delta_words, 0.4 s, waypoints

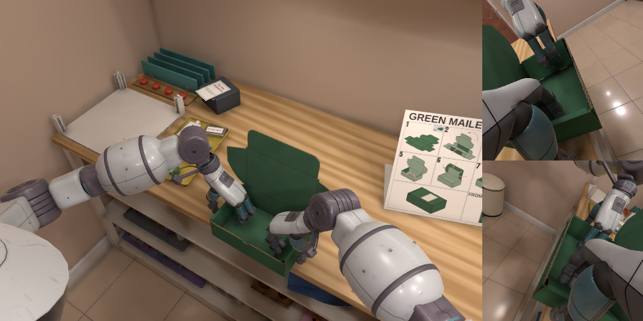R 89 913 538, 10 99 -8, -77 13 62, 45, tips 22 28 153, 30 91 154, 6 94 154. L -80 942 689, -10 99 4, -91 -11 41, 59, tips 21 -19 153, 30 -98 155, 6 -98 154. Base. Camera 1770, -3 72 69, 100 4 0

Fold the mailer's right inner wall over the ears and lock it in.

R right 5 down 14 near 1 tipnear 2 cw 1 tipright 2 close 10t500506499i500494500m500496500 L left 1 down 11 tipaway 1 tipleft 1 open 5t500500500i500492501m499500501 B501500500
